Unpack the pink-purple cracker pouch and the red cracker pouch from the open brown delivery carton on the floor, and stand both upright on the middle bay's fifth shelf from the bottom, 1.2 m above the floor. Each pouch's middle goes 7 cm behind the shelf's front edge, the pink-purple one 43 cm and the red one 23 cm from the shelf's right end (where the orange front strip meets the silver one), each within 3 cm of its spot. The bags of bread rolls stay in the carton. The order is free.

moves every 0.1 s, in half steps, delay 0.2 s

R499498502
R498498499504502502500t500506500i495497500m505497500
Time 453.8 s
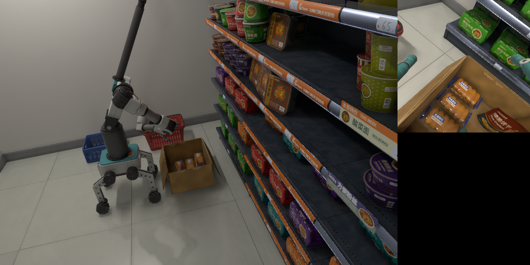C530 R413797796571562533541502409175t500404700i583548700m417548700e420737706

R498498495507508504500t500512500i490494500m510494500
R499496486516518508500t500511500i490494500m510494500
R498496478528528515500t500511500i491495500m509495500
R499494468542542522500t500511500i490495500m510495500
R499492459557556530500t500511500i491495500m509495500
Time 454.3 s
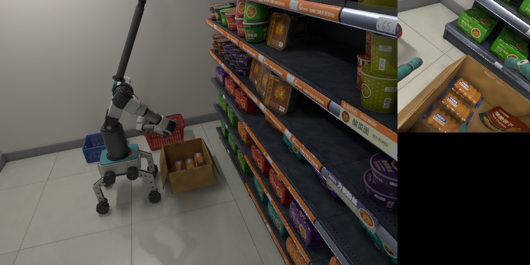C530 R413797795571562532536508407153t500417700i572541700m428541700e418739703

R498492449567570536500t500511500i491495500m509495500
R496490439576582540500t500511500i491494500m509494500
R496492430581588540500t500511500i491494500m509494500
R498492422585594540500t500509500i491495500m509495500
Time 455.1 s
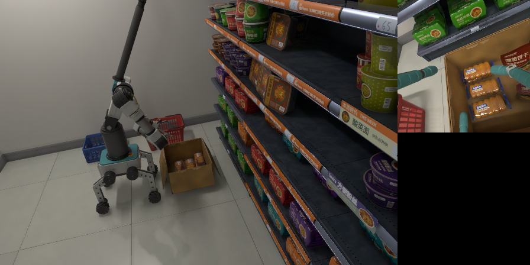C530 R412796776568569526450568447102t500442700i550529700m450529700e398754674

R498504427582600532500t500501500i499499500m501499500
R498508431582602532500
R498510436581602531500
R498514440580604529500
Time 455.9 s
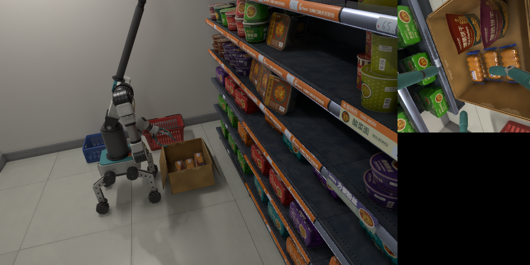C530 R411799753564576516448527581099t500444700i549528700m451528700e366758653

R499528459576610522500e403492487
R498530465576610520500e405490495
R498534470574610519500e404490506
R499536472573612516500e407490514
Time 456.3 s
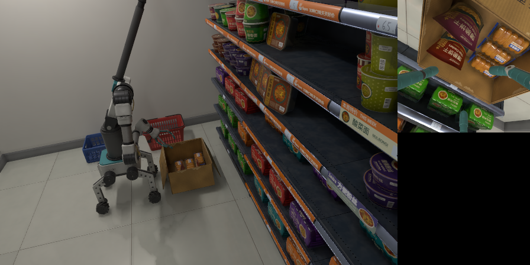C530 R411803747561578512495489599099t500444700i549528700m451528700e351757650

R500540475573612516500
R500542479571612515500
R498542483566606512500
R498542487558596510500e429490540
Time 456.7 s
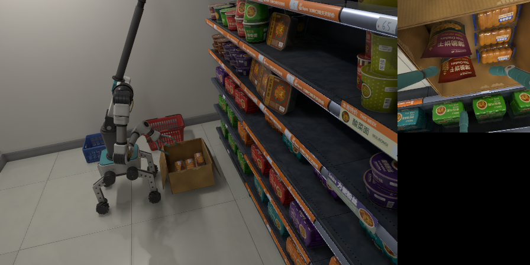C530 R411810742558581507558453566099t500444700i549528700m451528700e336755654

R498538490548580507500
R499534493538564504500
R499530497526544502500
R498524499515528501500
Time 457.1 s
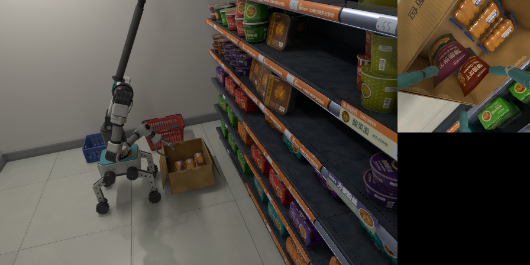C530 R411816740556583503580444522099t500444700i549528700m451528700e326754660

R498518499
R500512500504506500500
hold
hold
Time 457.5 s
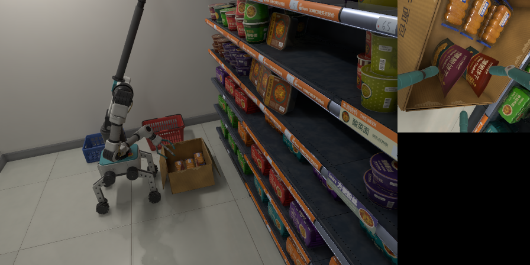C530 R411821739556583502583444503099t500444700i549528700m451528700e323753662

hold
hold
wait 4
R512510495499502502500t500503500i497499500m503499500
R528524490500502504500t500504500i496498500m504498500
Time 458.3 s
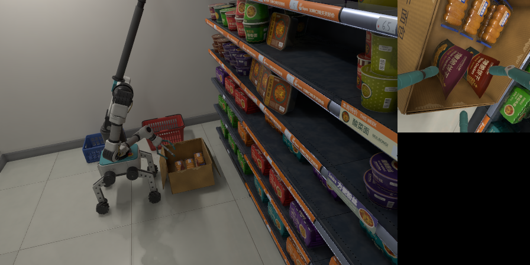C530 R411821739556583502583444503099t500444700i549528700m451528700e323753662

R544540485499502506500t500505500i496498500m504498500
R555548482500502509500t500505500i496498500m504498500e547518505
R560554480499504511500t500505500i496498500m504498500e554520506
R561556478499504511500t500502500i497498500m503498500
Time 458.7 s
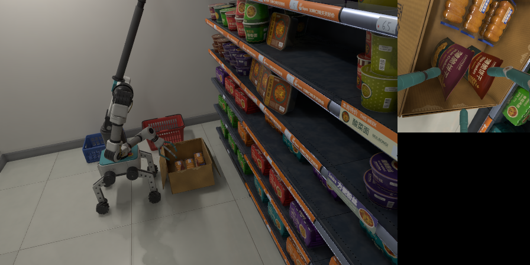C530 R416826737553585501585447502089t500450700i544526700m456526700e327755662

R556556480500504509500t500507499i491494499m509494499
R545556483500502509500t500502500i498499500m502499500
R533554488t500499500i501501500m499501500
R522552493
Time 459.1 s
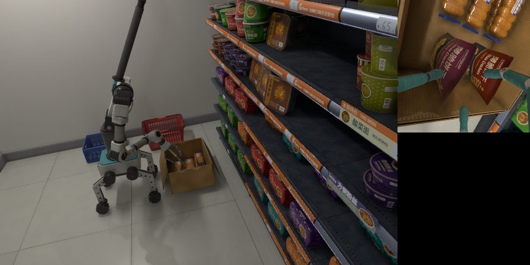C530 R425836734549587500587451500073t500456699i537521699m463521699e335758664

R512552495i502501500m498501500
R504552497
R501552498e518504505
R500552500
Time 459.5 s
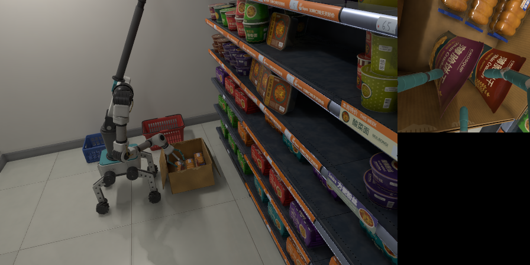C530 R428846733547588500588453500081t500453699i541524700m459524700e338759665

R500550500
R498544499
R498530499
R500516500
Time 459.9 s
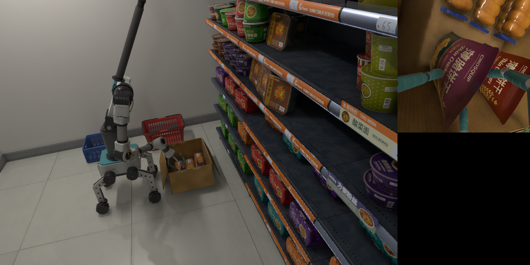C530 R428854733547588500588453500081t500453699i541524700m459524700e340759666

hold
hold
hold
hold
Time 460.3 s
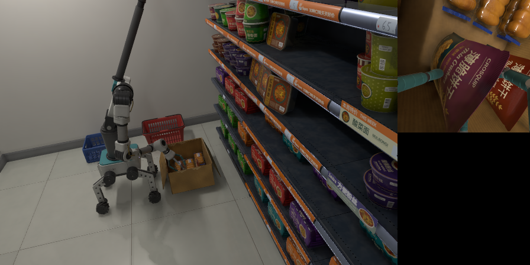C530 R428855733547588500588453500081t500453699i541524700m459524700e341760667

Rt500506500i494496500m506496500
Rt500504501i495497501m505497501
Rt500504501i495497501m505497501
Rt500504501i495497501m505497501
Rt500505500i495497500m505497500
Rt500505500i494497500m506497500
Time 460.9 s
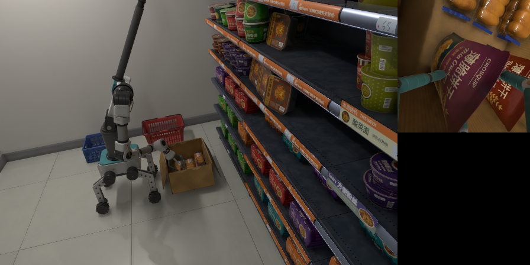C530 R428855733547588500588453500069t500458700i535520701m465520701e341760667

Rt500505500i494497500m506497500
Rt500505500i495497500m505497500
Rt500505500i495497500m505497500
Rt500505501i495497500m505497500
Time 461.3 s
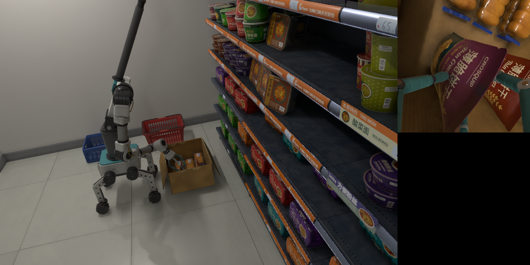C530 R428855733547588500588453500051t500466701i527516701m473516701e341760667

Rt500505500i495497499m505497499
Rt500506500i495497500m505497500
Rt500506499i495497499m505497499
Rt500506500i495497500m505497500
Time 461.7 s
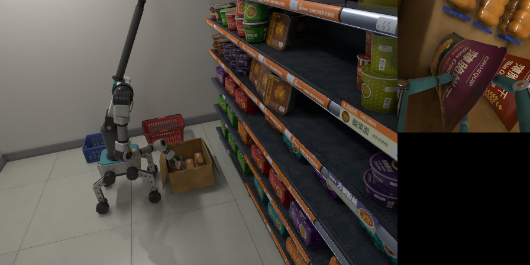C530 R428855733547588500588453500038t500472701i521512700m479512700e341760667

Rt500506499i495497499m505497499
Rt500506499i495497499m505497499
Rt500506499
Rt500505500
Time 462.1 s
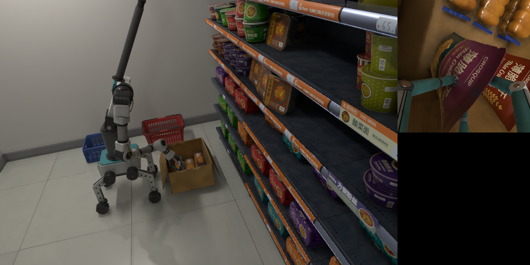C530 R428855733547588500588453500026t500478700i516510700m484510700e341760667

Rt500505500i499499500
Rt500506499m501499500
Rt500506499
Rt500506499
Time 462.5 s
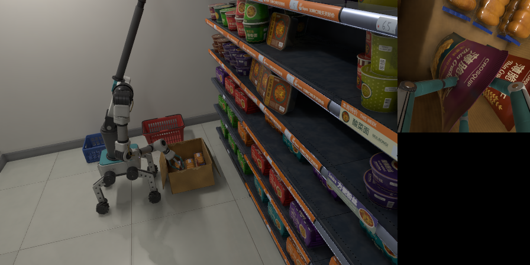C530 R428855733547588500588453500021t500483701i515509700m485509700e341760667

Rt500506499
Rt500506499
Rt500507499
R499492502
R499478502t500507498
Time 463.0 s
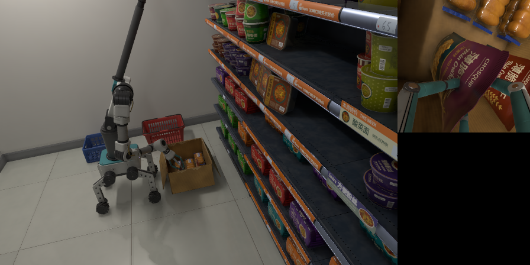C530 R428855733547588500588453500018t500488700i515509700m485509700e341760667

R499460502t500508498
R500446500
R500434500e491496486
R498416499t500505498e491496484
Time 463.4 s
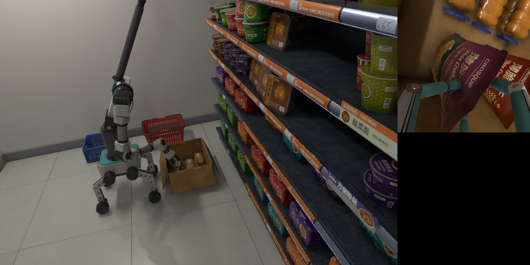C530 R428852733547588500588453500015t500493700i515510700m485510700e340759666

R498398499e490496485
R500382500e488496489
R500372500e488496496
R499368502e490498502
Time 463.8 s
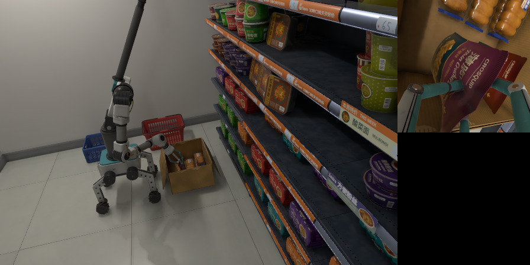C530 R428839733547588500588453500014t500494699i515510700m485510700e338758664

R497366501e494500508
R497366501e499502515
R500366500e502504522
R501368498e507506529
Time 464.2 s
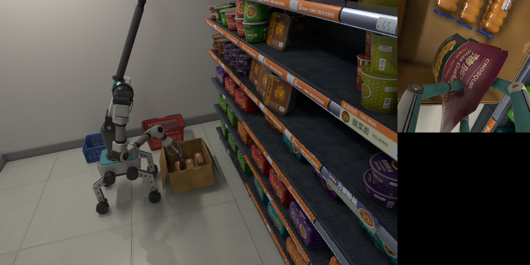C530 R428818733547588500588453500014t500494699i515510700m486510700e336758664

R505370496e514508533
R511378488499500497500e523510530
R523388478e532510521
R540400462499498493500
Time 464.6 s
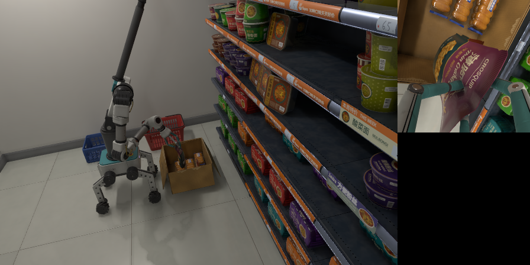C530 R428798733547588500588453500014t500494699i515510700m486510700e337759668

R558410447498498490500
R574422433500496487500
R586432423501496485500
R594438416500496482500e560498441
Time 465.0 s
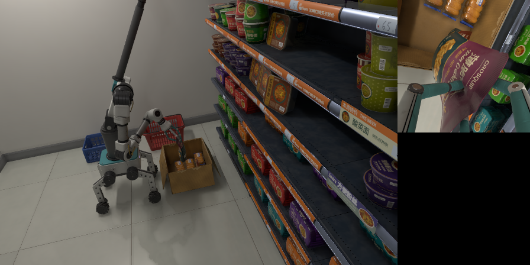C530 R435782727551586501586449501014t500494699i515510700m486510700e344760667

R596440413500496482500e561494435
R596442413500496482500e559488432
R598440414500496482500
R598440414500496482500
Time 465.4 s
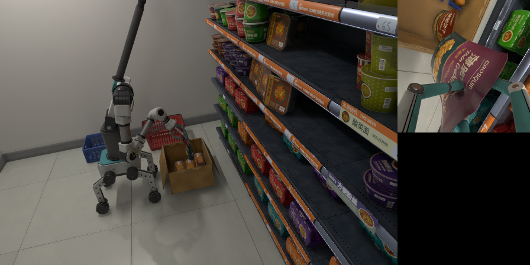C530 R451773713558582503582442503014t500495699i515510700m486510700e353760658

R599442412500494482500
R597440411500494482500
R596440413500494482500
R596440413500496482500
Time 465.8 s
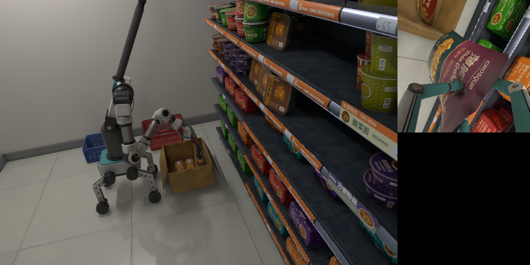C530 R467764700565576505576435505014t500495699i515510700m486510700e361756648

R596442413500496482500e543468437
R591444417500496482500e539466439
R582448426499496484500
R565458442500498487500
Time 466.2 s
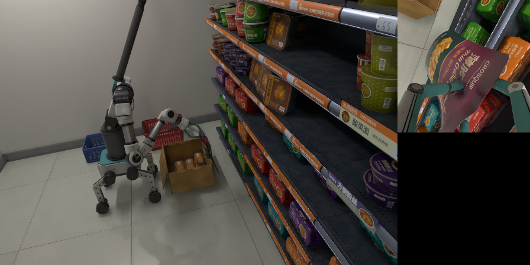C530 R483755686571570507570429506014t500495699i515510700m486510700e368752638

R547468457500498491500
R526480476
hold
hold
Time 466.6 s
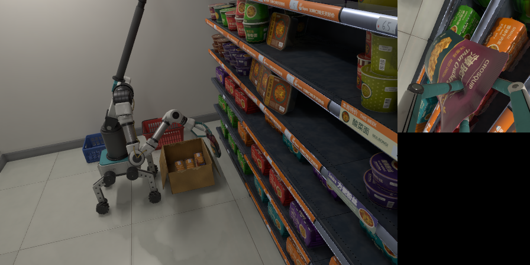C530 R494749677575565509565424507014t500495699i515510700m486510700e372748633

hold
hold
hold
hold
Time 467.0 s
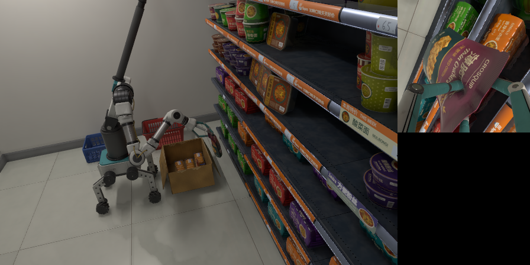C530 R495748676576565509564424507014t500495699i515510700m486510700e372748632

hold
R496496503
hold
hold
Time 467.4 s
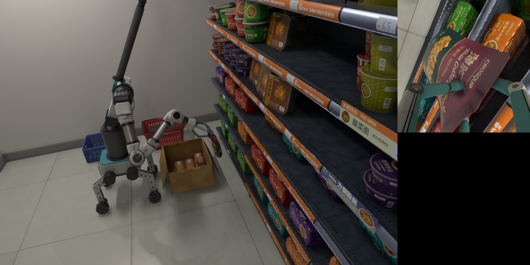C530 R495748676576565509564424507014t500495699i515510700m486510700e372748633

R499496502
hold
hold
hold
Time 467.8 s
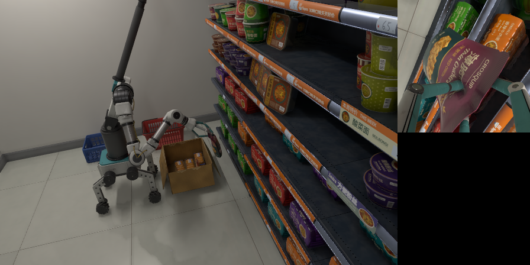C530 R495748676576565509564424507014t500495699i515510700m486510700e372748633

hold
hold
hold
hold
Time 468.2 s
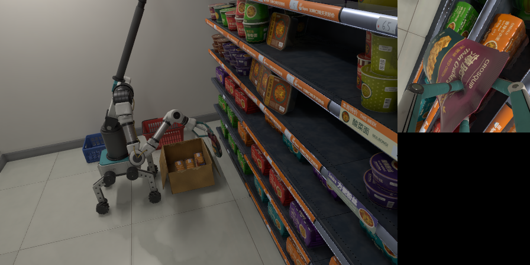C530 R495748676576565509564424507014t500495699i515510700m486510700e372748633

hold
hold
hold
hold
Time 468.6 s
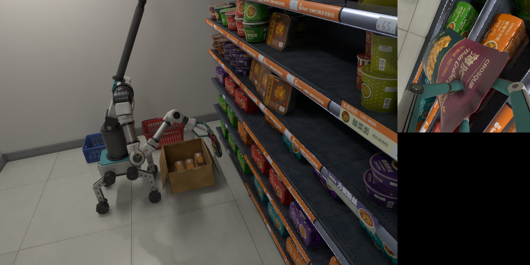C530 R495748676576565509564424507014t500495699i515510700m486510700e372748633

hold
hold
hold
hold
hold
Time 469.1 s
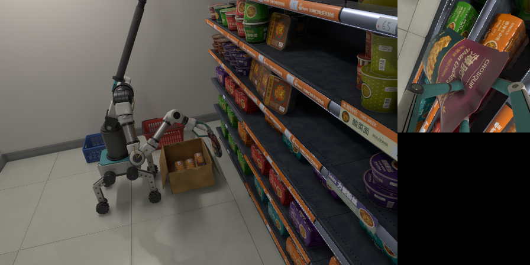C530 R495748676576565509564424507014t500495699i515510700m486510700e372748633

hold
hold
hold
hold
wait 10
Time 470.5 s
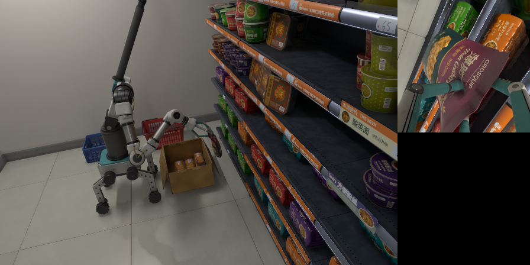C530 R495748676576565509564424507014t500495699i515510700m486510700e372748633

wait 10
R497486501499500497500e498496504
R499468502e498484508
R499446502500500496500e498466512
R499428502e502452513
R497422501e502446513
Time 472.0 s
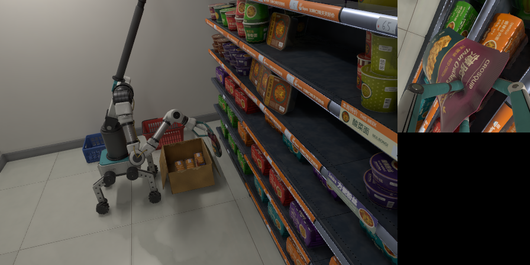C530 R495745676576564509564423507014t500495699i515510700m486510700e372746634

R497428501e502444513
R497436501e499444511
R499444502e494444511
R499448502e493444512
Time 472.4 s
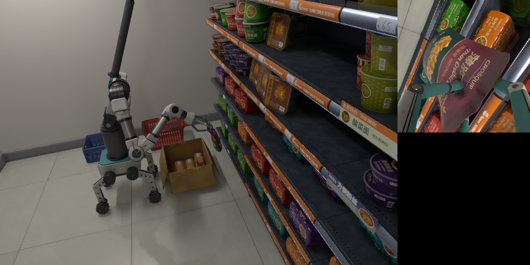C530 R495733676577563509563423507014t500495699i515510700m486510700e372738635

R497458501499500502500e488446514
Re485456515
R497490501
R497500501501500503500
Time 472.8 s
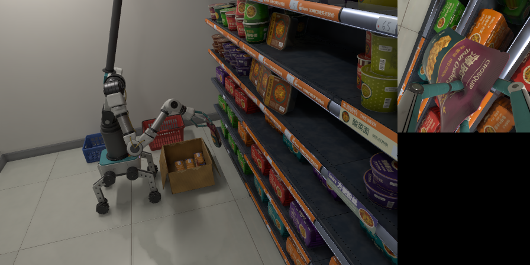C530 R495726676577564509563423507014t500495699i515510700m486510700e370729638

hold
R499496502
hold
hold
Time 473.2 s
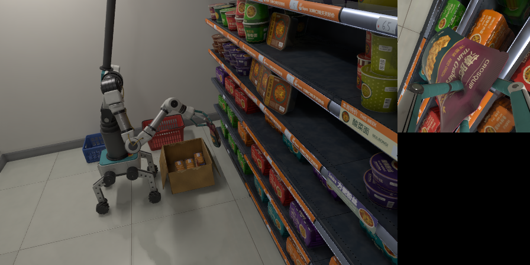C530 R495727676576565509564424507014t500495699i515510700m486510700e369728638

hold
hold
B499496501
B498489504
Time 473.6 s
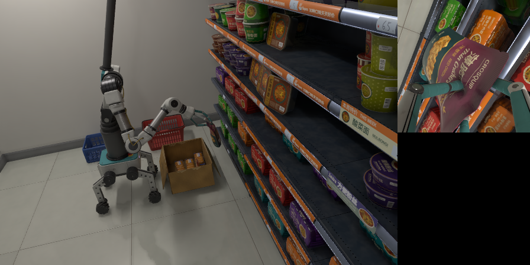C530 R495726676576565509564424507014t500495699i515510700m486510700e370728638

B497479508
B495470511
B494462514
B493455517
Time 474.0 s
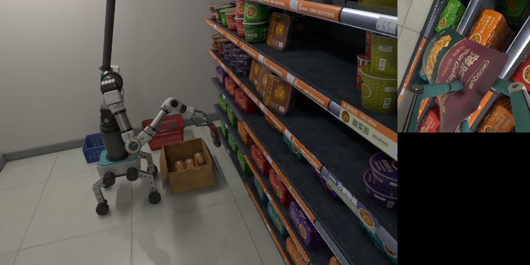C530 R496726673576565510564424509014t500495699i515510700m486510700e371728631

B492449520
B491443521
B491439523
B491435525
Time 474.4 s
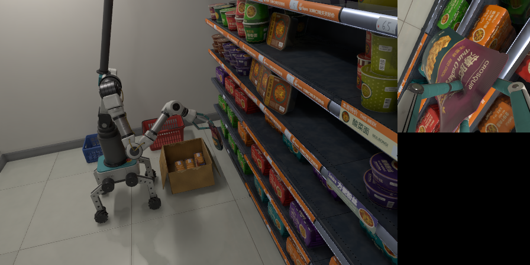C530 R498726663575565514564424512014t500495699i515510700m486510700e377728613

B490433526
B490431526
B490431525
B490432525
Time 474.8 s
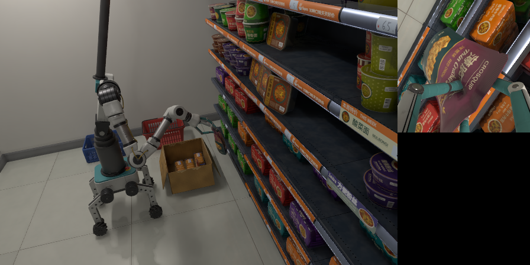C530 R503726648574565520563424516014t500495699i515510700m486510700e386728589

B490434525
B490438524
B491442522
B492447520
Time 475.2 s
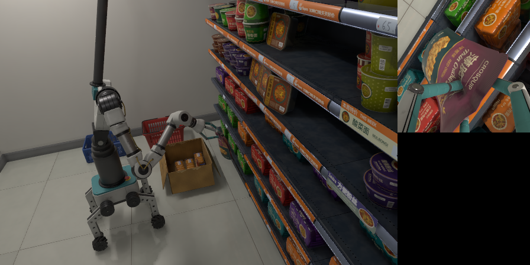C530 R510726631572565526561424522014t500495699i515510700m486510700e397728566

B493454517
B494461514
B495469512
B496477509
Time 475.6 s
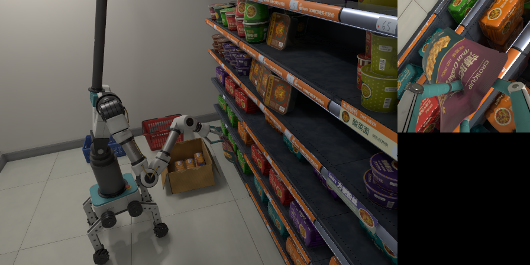C530 R515726621570565530560424525014t500495699i515510700m486510700e406728550

B498486505
R496494503 B499494502
hold
hold
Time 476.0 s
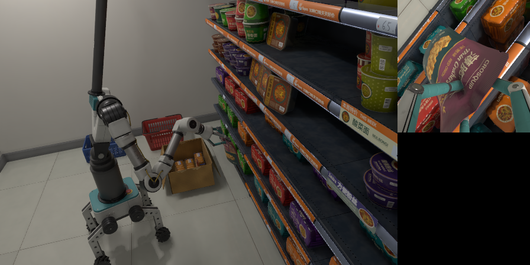C530 R517726618570565531559424526014t500495699i515510700m486510700e409728545

hold
hold
hold
hold
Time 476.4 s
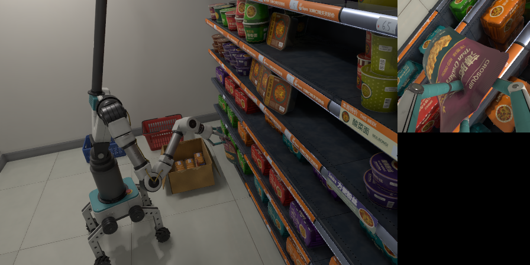C530 R516726619570565531559424526014t500495699i515510700m486510700e409728545

hold
hold
hold
hold
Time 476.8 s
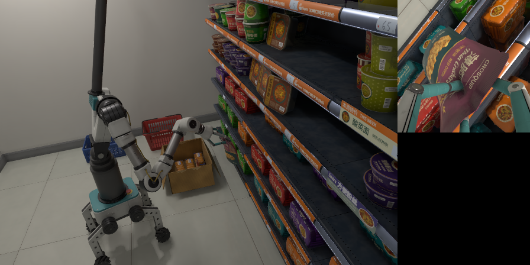C530 R517726618570565531559424526014t500495699i515510700m486510700e409728545

hold
R499478488502498501500
R500454475502496501500
R501424455504494502500
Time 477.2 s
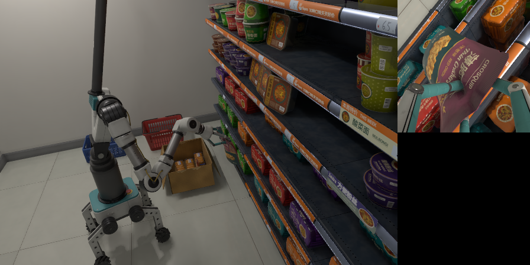C530 R517726618570565531559424526014t500495699i515510700m486510700e409728544

R501400442505492503500
R502382431507490504500
R503372425507490504500
R503368422507488504500
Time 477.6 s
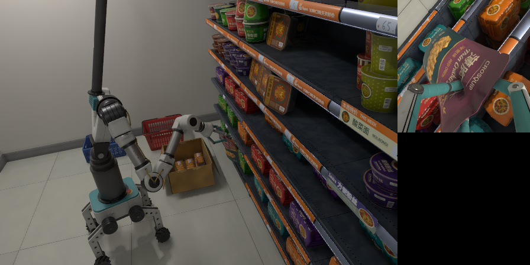C530 R517715611568565535559424526014t500495699i515510700m486510700e414722538

R503366422507488504500
R503366422509488505500
R504366420510490503500
R504366420507490504500e554432467
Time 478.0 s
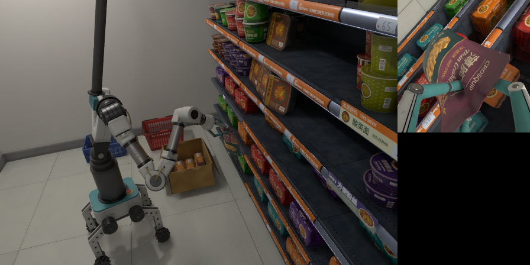C530 R518693598563565543560424527014t500495699i515510700m486510700e423713529

R504366420507490504500e551424464
R503366422507490504500e541406440
R503366425508490502500e533398434
R504364428509492500500e526394434
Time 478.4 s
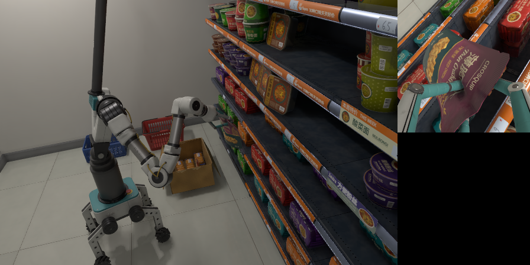C530 R519675587560564548560424527014t500495699i515510700m486510700e431700523

R504362432e516386431
R505360439506498497500e510386438
R507360445506500494500
R507362452505502491500
